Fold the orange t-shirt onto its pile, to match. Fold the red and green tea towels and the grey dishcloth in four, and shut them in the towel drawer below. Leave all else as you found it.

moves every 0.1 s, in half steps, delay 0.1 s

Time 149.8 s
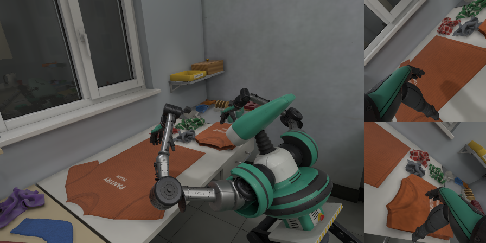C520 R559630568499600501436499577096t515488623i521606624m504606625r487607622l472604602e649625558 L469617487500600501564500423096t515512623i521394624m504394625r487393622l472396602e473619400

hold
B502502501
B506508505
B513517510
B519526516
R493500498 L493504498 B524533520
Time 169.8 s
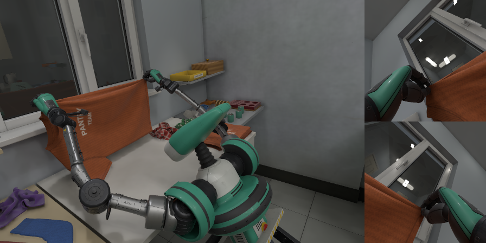C520 R434551612423521561484402513000t516546622i520557626m504553624r488549622l472550609e534619551 L338551490423521561516598487000t518456623i523443626m504445625r488451622l472449609e416616402

R497422503516502520500 L497422503517498521500
R499428503514500518500 L498428501515498518500
R499436503512500515500 L498436501512500515500
R499452503509500512500 L499450498508500510500
R501462502505502509500 L500464500505500507500
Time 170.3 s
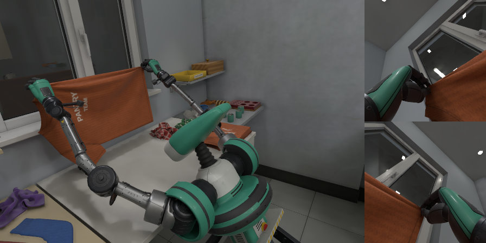C520 R433534612422503562497400502000t516546622i520557626m504553624r488549622l472550609e524609543 L337533491422503562502600498000t518456623i523443626m504445625r488451622l472449609e421609414

R503480501
L502492499
L501498497503498501500
hold
R502496499
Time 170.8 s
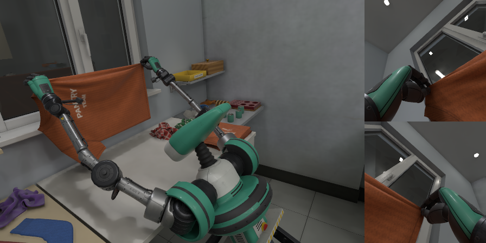C520 R433531613422501563499400501000t516546622i520557626m504553624r488549622l472550609e522607541 L337531491421501562501600500000t518456623i523443626m504445625r488451622l472449609e422609417

L501496497500500500500
hold
hold
hold
hold
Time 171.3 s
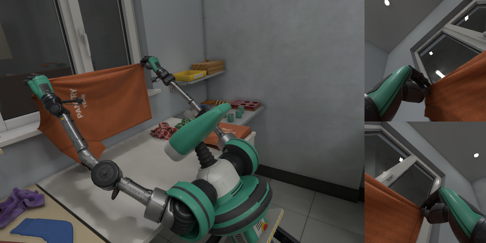C520 R433531613422501563499400501000t516546622i520557626m504553624r488549622l472550609e522606540 L337531491421501562501600500000t518456623i523443626m504445625r488451622l472449609e422608417

hold
hold
hold
L501498497
hold
hold
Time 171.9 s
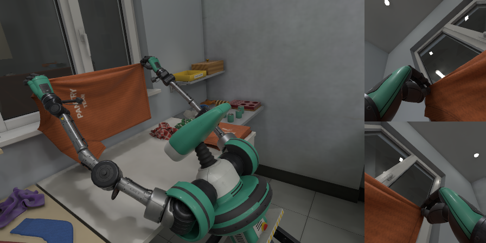C520 R433531613422501563499400501000t516546622i520557626m504553624r488549622l472550609e522606540 L337531491421501562501600500000t518456623i523443626m504445625r488451622l472449609e422608416

hold
hold
hold
hold
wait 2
R503510497499500498500 L503506497499500498500
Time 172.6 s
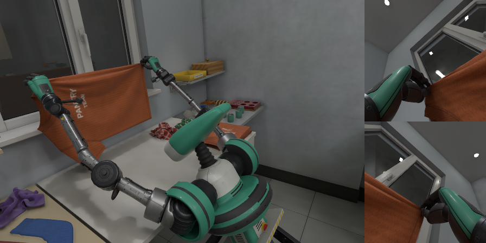C520 R433531613422501563499400501000t516546622i520557626m504553624r488549622l472550609e522606540 L337531491421501562501600500000t518456623i523443626m504445625r488451622l472449609e422608416

R509520495498500494500 L507518495496500495500
R517530494495498493500 L514530492493500492500e481518445
R525534486494498490500 L523536487491502488500
R537538473491500487500 L537536473491502487500
R545538461488500485500e578532536 L546540463487500483500
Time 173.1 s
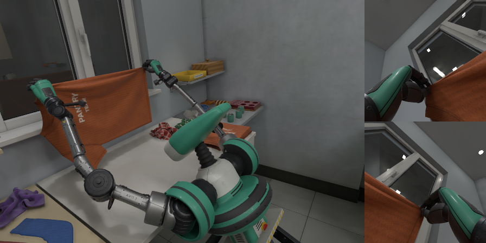C520 R438539610422510562492401506000t516546622i520557626m504553624r488549622l472550609e532616549 L341539488422510562508599494000t518456623i523443626m504445625r488451622l472449609e417613403

R548540458487498483500e580524529 L547542460485500484500
R547544460486498482500e574518521 L545542461485500482500
R543552466484500480500 L543550466486500482500
R537552469484500480500 L542548469486502482500
R539552468486498482500 L541550467487502483500
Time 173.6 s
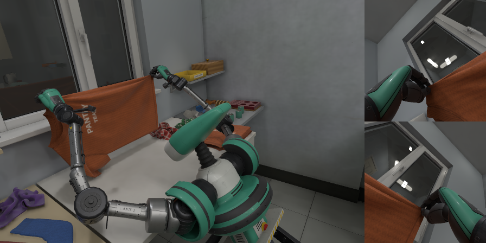C520 R449552601425529560478404518000t516546622i520557626m504553624r488549622l472550609e550622555 L353552479425529559523596482000t518456623i523443626m504445625r488451622l472449609e417616384

R539552468487498483500 L540548465487500483500
R540552470488500485500 L539552468488500485500e510510449
R537554469489500487500 L538552470488500485500
R537552469489500487500 L537552469489500487500
R539550468489500487500 L539548468489502487500
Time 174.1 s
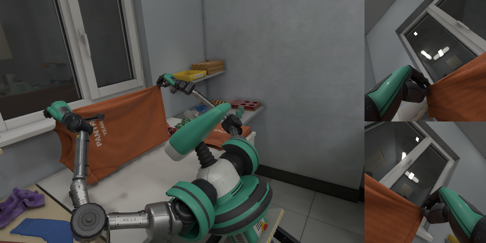C520 R459566592429543556466410527000t516547622i520557626m504553624r488549622l472550609e563627555 L363566471429544556534590473000t518456623i523443626m504445625r488451622l472449609e420620371

R545544466491498487500 L542544465491502487500
R546542463491498487500e555508492 L546540463491500487500
R548538462489500487500e553504486 L548536462491500488500
R548538462489500487500 L548536462491500488500
R548538462491500487500 L548538462491500488500
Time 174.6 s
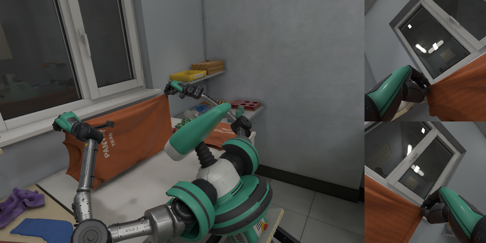C520 R471578583434555552457416534000t516547622i520557626m504553624r488549622l472550609e577629553 L374578462435555552543584466000t518456623i523443626m504445625r488451622l472449609e424624360

R546540463491500488500 L546540463491500488500
R543536466492500490500 L541536467492500490500
R538532470493500492500 L536530471492500490500
R528526478495500493500 L527524477493500492500
R518518485496498495500 L520516484
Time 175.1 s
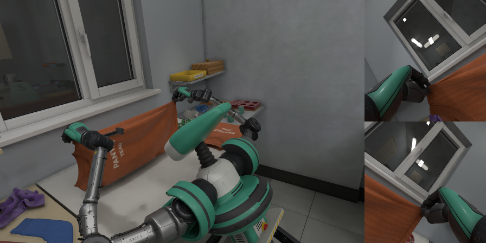C520 R481587575439562549451422539000t516547622i520557626m504553624r488549622l472550609e588632548 L385587454439563548550578461000t518456623i523443626m504445625r488451622l472449609e428628353

R510508492 L510508492
hold
L499500498499500498500
hold
hold
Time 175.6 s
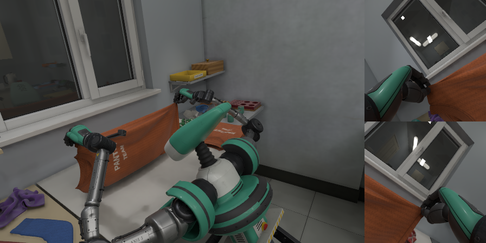C520 R482589574439564548450423539000t516547622i520557626m504553624r488549622l472550609e589632548 L386589453440564548551577460000t518456623i523443626m504445625r488451622l472449609e429629352

hold
hold
hold
R502498499
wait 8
R500498500 L500498500
R499498503 L498498501 B499500500
R497498503 L496498501 B498500500
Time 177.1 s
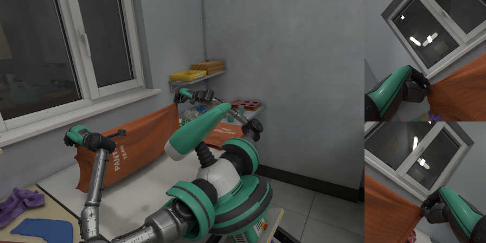C520 R482588574439564547450423539000t516547622i520557626m504553624r488549622l472550609e589632548 L386588453440564548551577460000t518456623i523443626m504445625r488451622l472449609e429628352

R497498503 L497498503 B497500500
R495498504 L495498504 B496500500
R491500505 L491500505 B494500500
R490500506 L490498506 B493500500
R490498506 L490498508 B493499500
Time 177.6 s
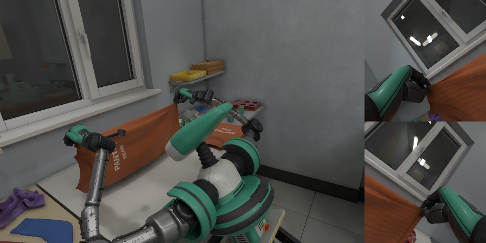C520 R482589574439564547450423539000t516547622i520557626m504553624r488549622l472550609e589632547 L385589453440565548551576460000t518456623i523443626m504445625r488451622l472449609e430628351

R488498509 L488498509 B492499500
R486500514 L485500512 B491499500
R485498512 L485498510 B490500500
R485496510 L483498511 B489500500
R482498514 L482500514 B487500500
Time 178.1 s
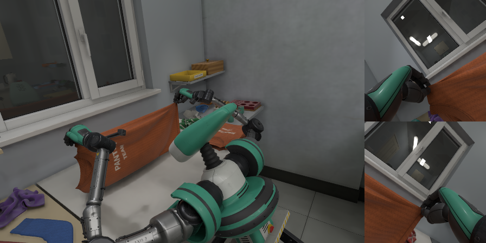C520 R482588574439564547450423539000t516547622i520557626m504553624r488549622l472550609e589632546 L386588453440565548551576460000t518456623i523443626m504445625r488451622l472449609e432627351

R480498514 L480498514 B487499500
R480500516 L480498514e497490510 B487499500
R479500517e480494510 L477500518 B486499500
R477500518e481494507 L476500516 B485499500
R478494515e481490505 L476496516 B484499500
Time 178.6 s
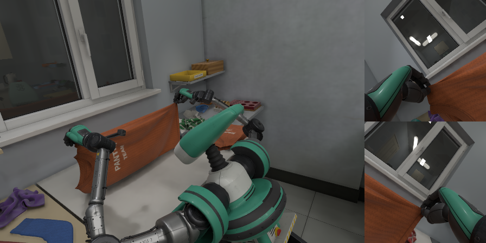C520 R482589575440564547449423540000t516547622i520557626m504553624r488549622l472550609e590631544 L385589453440565548551576460000t518456623i523443626m504445625r488451622l472449609e436625350

R477498518 L477498518 B484499501
R476500520 L473498519 B483499501
R474500521 L473500519 B483499500
R474500521 L473500519 B483499500
R473496519 L475498518 B483499500
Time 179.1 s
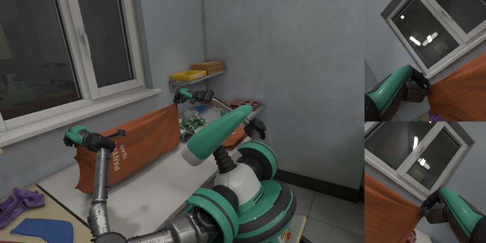C520 R482588574439564547450423539000t516547622i520557626m504553624r488549622l472550609e591630541 L386589453440565548551576460000t518456623i523443626m504445625r488451622l472449609e441624350

R471500520 L471500520 B482499500
R472500522 L472500522 B481499500
R474498521500502500500 L471496520 B482499500
R474498521 L471498520 B482499500
R472498522 L472500522 B482499500
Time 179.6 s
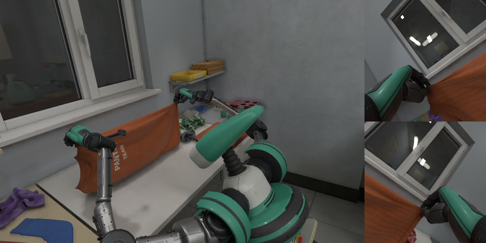C520 R482588574440564547450423540000t516547622i520557626m504553624r488549622l472550609e591629537 L386588453440564548551576460000t518456623i523443626m504445625r488451622l472449609e446623351

R471500520 L472500522 B482499500
R475496518e475488501 L473496519 B482500500
R474498521 L472498517 B482500500
R473496519 L472498517 B482499500
R475500518 L473500519 B483499500
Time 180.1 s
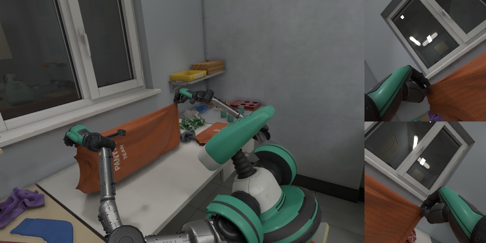C520 R482588574440564548450423540000t516547622i520557626m504553624r488549622l472550609e591627532 L385588452440565548551576460000t518456623i523443626m504445625r488451622l472449609e452621352

R476502522 L474500523 B484499500
R476498520 L475498518 B484499500
R475498518 L475498514501500502500 B484499501
R478498515 L478496515 B485499500
R480496514 L478498515 B486499500
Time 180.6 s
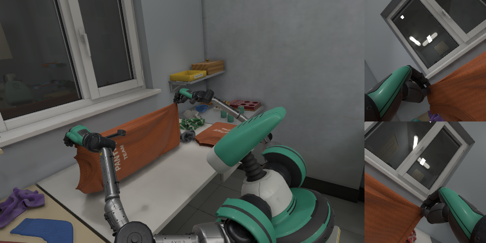C520 R482588574440564547450423540000t516547622i520557626m504553624r488549622l472550609e591627527 L386588453440564548551577460000t518456623i523443626m504445625r488451622l472449609e457620353

R479500517 L479502517 B487499500
R480500516 L480500514 B487500500
R483498513 L481498512500500500500 B488500500
R485498510 L485498510 B489499500
R485498512 L485496510 B490499500
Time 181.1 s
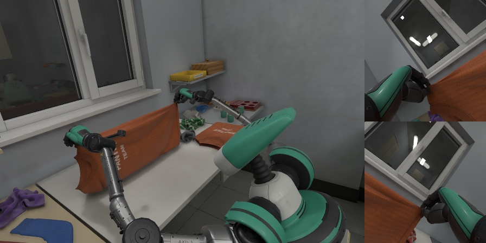C520 R482588574440564547450423540000t516547622i520557626m504553624r488549622l472550609e591626522 L385588453440564548551576460000t518456623i523443626m504445625r488451622l472449609e461620355

R486500514 L485498512 B490499500
R487498509 L487498509 B491500500
R489496504 L490498506 B493500501
R492498507 L492498507 B494500500
R492500507 L491500505 B495499500
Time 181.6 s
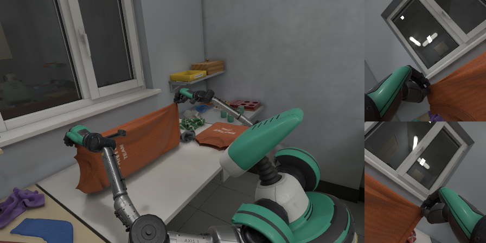C520 R482588574440564547450423540000t516547622i520557626m504553624r488549622l472550609e590625519 L386588453440564548551577460000t518456623i523443626m504445625r488451622l472449609e465619357

R496500506 L495498504 B495500500
R496496501 L496496501
B498500500
R498498501 L498498501
hold
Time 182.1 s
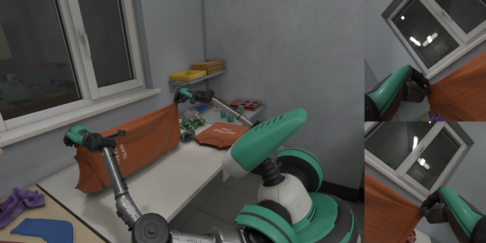C520 R482588574440564547450423540000t516547622i520557626m504553624r488549622l472550609e590625518 L385589452440564548551577460000t518456623i523443626m504445625r488451622l472449609e466619357

hold
hold
hold
hold
hold
